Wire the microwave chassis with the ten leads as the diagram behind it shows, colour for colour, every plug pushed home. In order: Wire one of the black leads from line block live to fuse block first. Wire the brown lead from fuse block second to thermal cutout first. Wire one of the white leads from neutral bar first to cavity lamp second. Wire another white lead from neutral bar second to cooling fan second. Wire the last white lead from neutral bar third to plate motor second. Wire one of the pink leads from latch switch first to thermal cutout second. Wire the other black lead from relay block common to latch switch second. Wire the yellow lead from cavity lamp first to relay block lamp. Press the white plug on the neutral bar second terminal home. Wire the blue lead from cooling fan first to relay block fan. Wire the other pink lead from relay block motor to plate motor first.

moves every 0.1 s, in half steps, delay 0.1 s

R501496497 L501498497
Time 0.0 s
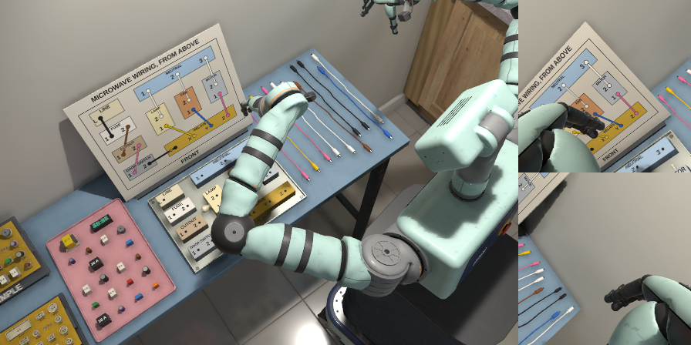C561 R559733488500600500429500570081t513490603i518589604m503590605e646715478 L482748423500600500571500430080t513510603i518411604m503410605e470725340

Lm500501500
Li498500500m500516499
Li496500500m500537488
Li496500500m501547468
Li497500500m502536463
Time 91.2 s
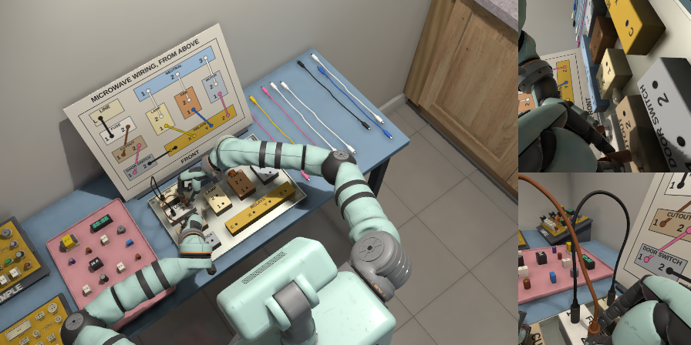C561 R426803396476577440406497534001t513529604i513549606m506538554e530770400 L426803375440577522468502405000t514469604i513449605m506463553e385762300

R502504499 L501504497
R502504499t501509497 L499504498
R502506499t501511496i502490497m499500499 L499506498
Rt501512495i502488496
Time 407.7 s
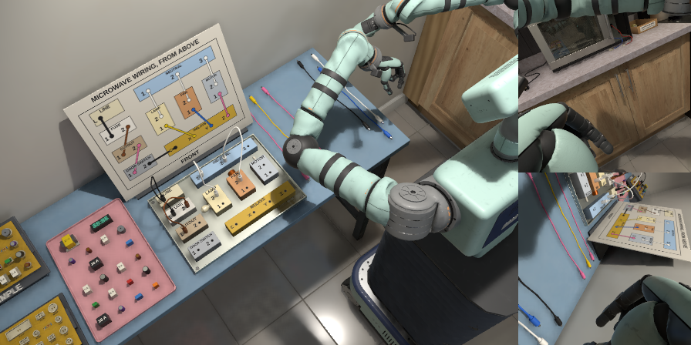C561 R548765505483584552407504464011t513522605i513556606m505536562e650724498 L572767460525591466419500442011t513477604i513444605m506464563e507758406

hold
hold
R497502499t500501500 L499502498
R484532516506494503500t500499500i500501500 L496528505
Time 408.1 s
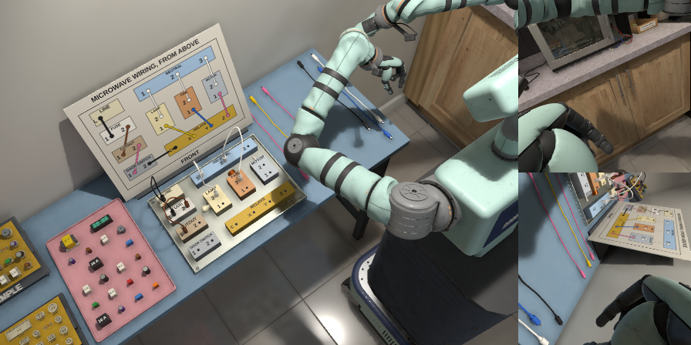C561 R549765505483584552407504464011t513522605i513556606m505536562e650724498 L572767460525591466419500442011t513477604i513444605m506464563e507758406

R469564534511488507500 L494558515
R462580542513486511500 L493570520
R460582543513486511500 L490570519
R461580541515486510500 L493570516
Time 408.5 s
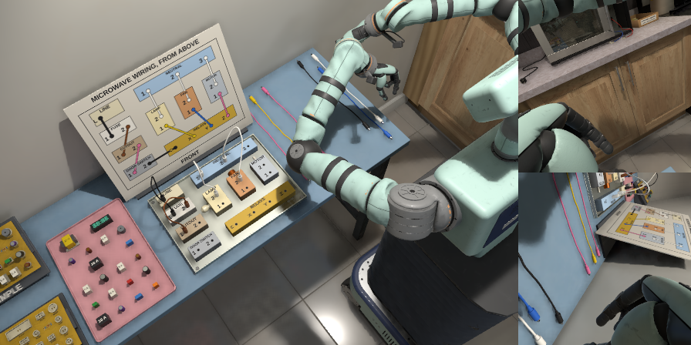C561 R541780513474579556410502456013t512521605i513557606m505536562e646734500 L570780464525590465418500442011t513477604i513444605m506464563e508764406

R463578540515488510500 L493570516
R463578540513488511500 L493568516
R464576539513488511500 L494566515
R469568534512490509500 L495560512
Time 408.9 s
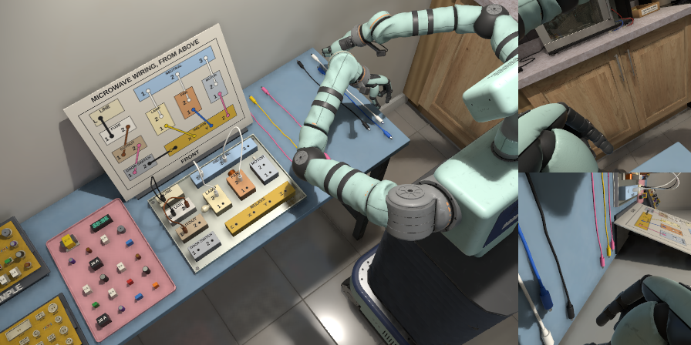C561 R532797523463571560415500448013t512521605i513557606m505536562e639749498 L569796468525590465418500442011t513477604i513444605m506464563e512773405

R474560531511490507500 L496554509
R476552527508492507500 L498548505e522532499
R480546521507496505500 L501542502e520528498
R487536514 L503536498
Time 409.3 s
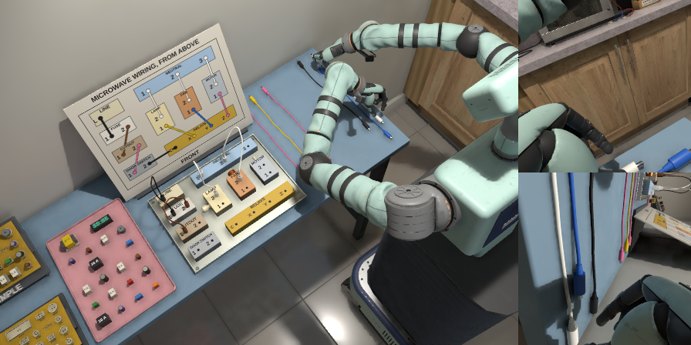C561 R526811530456565561419500442013t512521605i513557606m505536562e630762493 L568809470525590465418500442011t513477604i513444605m506464563e516780405

R495526507 L503528494
R498512501 L503514494
L502502496
R502496496
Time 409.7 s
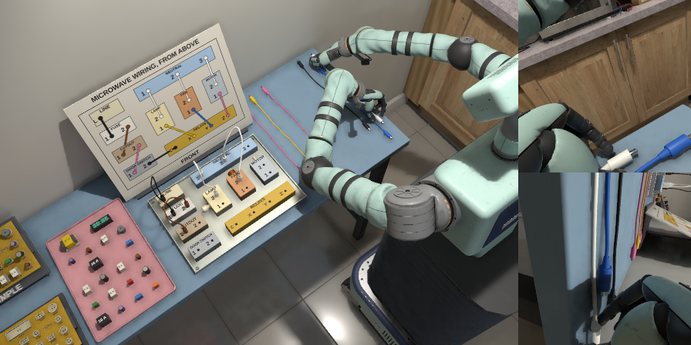C561 R524816532455564562419500442013t512521605i513557606m505536562e625768488 L568814469525591465419500442011t513477604i513444605m506464563e518784403

hold
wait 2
R504496495
L502496499
R504494495
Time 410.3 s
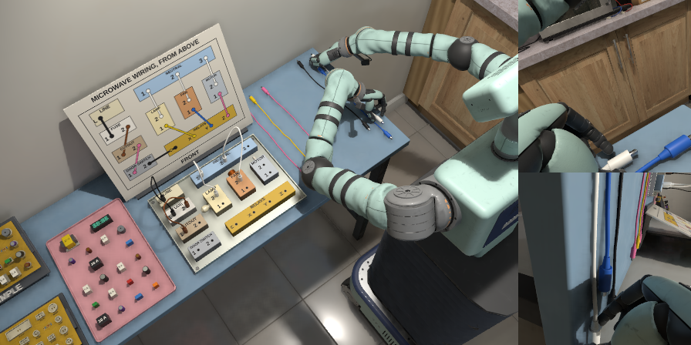C561 R524816532455564562419500442013t512521605i513557606m505536562e625768488 L568814470525591466419500442011t513477604i513444605m506464563e518784403

hold
hold
hold
R502496496
Rt500504500i500496500
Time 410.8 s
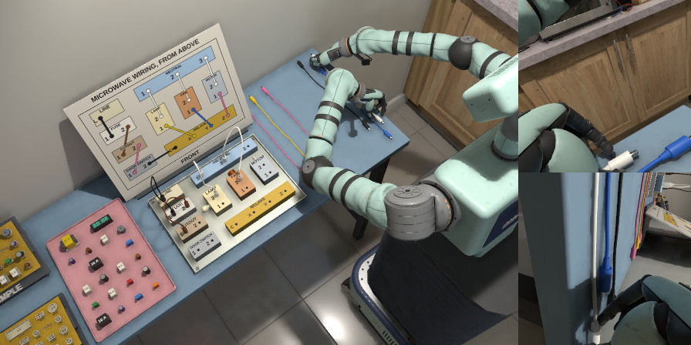C561 R524816532455564562419500442013t512521605i513557606m505536562e626768489 L568814470525591466419500442011t513477604i513444605m506464563e518784404

Rt500506500i500494500
Rt500506500i500494500
Rt500506500i500494500
Rt500506500i501494500
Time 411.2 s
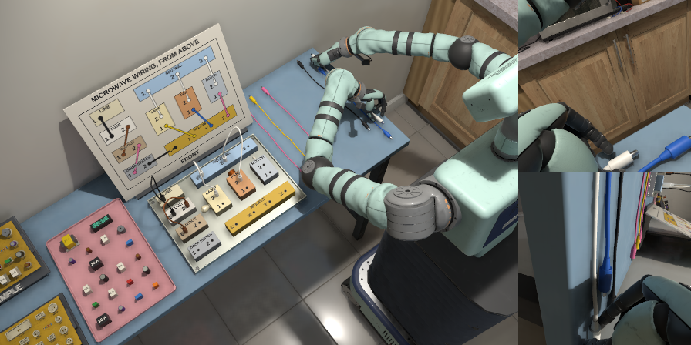C561 R524816532455564562419500442005t513527605i513552606m505536562e626768489 L568814470525591466419500442011t513477604i513444605m506464563e518784404

Rt500506500i501493500
Rt501504498i501495498
Rt501509497i501490496m500500498
Rt502513495i502486494m501500497
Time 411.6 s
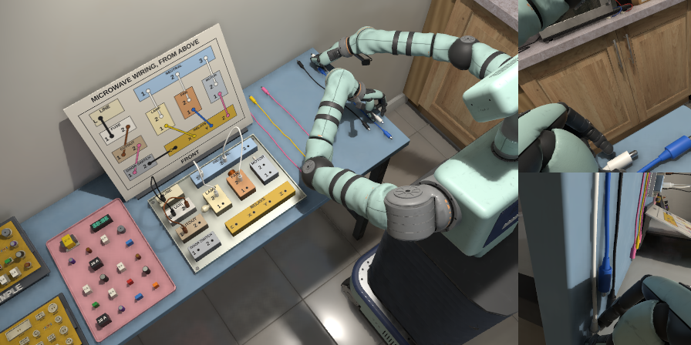C561 R524816532455564563419500442002t512529605i513549606m505536562e626768489 L568814470525591466419500442011t513477604i513444605m506464563e518784404

Rt501509497i501492497
Rt501507498i501494498m500500497
Rm500500497
hold
Rm500500497
hold
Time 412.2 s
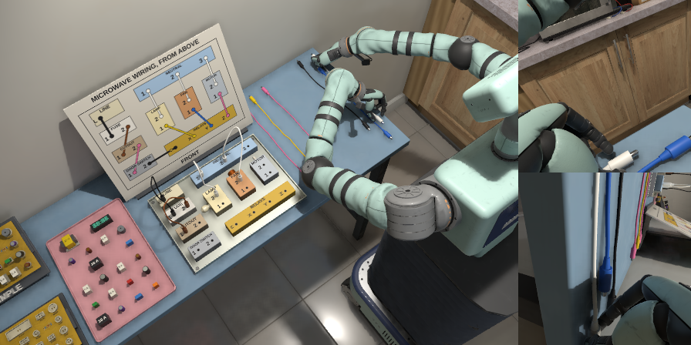C561 R524816532455564562419500442001t513529605i513549606m505537557e626768489 L568814470525591466419500442011t513477604i513444605m506464563e518784404

R502492496
R503472494
R506448490 L501498497
R512428484e523446528 L502498496
R515416478t501508497i501492497m500501499e528432530
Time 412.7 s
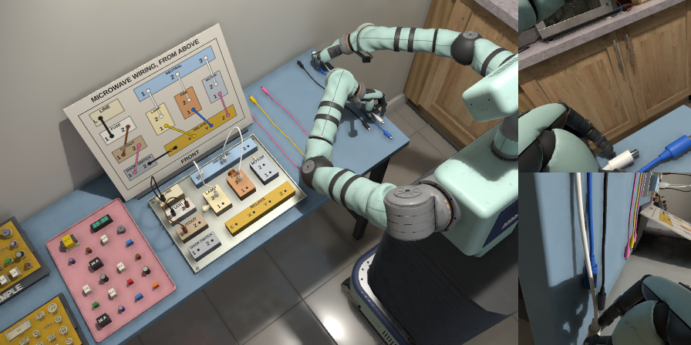C561 R524810531455564563419500442001t513529605i513549606m505537555e628764491 L568814470525591465419500442011t513477604i513444605m506464563e518784403

R518408471t501510497i502490497m500501498e531428526
R522406467t501511496i502489496e532430521 L500498496
R525404463t501513496i502488496
R526406457t502514495i502487494m500500499
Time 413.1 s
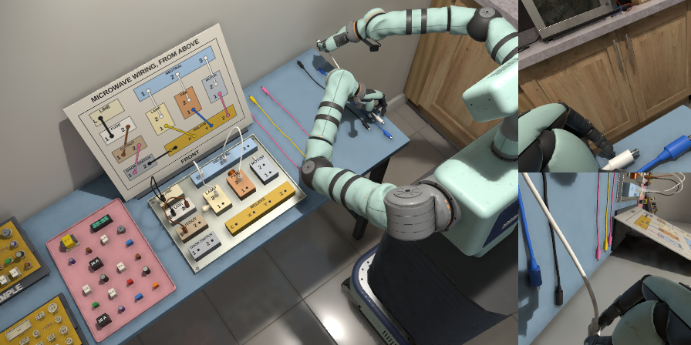C561 R528791526455564563419500442002t513529604i514549606m505538554e636748497 L568814469525591465419500442011t513477604i513444605m506464563e518784403

R531410453t502514495i502486494
R534414451
R536420450
R534430451
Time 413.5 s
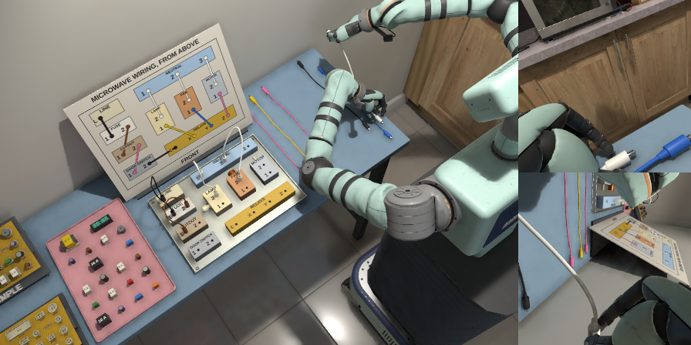C561 R534772517455564563419500442001t513529604i513548605m505538553e645735499 L568815469525591465419500442011t513477604i513444605m506464563e518784403

R530446455
R525464463
R513482479
R504492491
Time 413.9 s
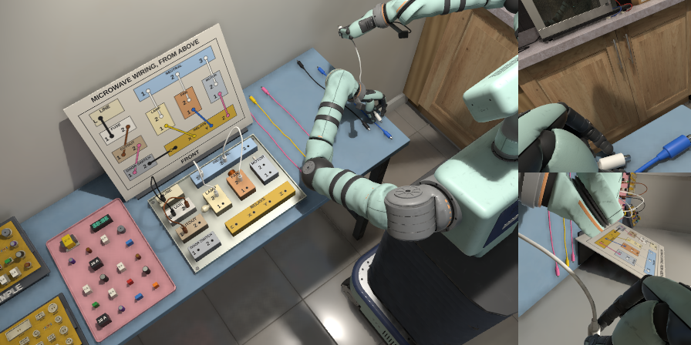C561 R541761508455564563419500442001t513529604i513548605m505538553e652728499 L568815469525591465419500442011t513477604i513444605m506464563e518784403

Rt501510497i501491497
Rt501506498i501494498
Rm500500501
hold
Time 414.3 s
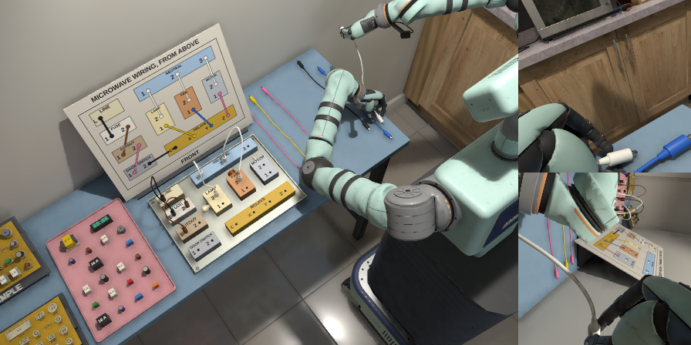C561 R542760507455564562419500442001t513529604i513549605m505538553e652727499 L568815469525591465419500442011t513477604i513444605m506464563e518784403

hold
R499498498
hold
hold
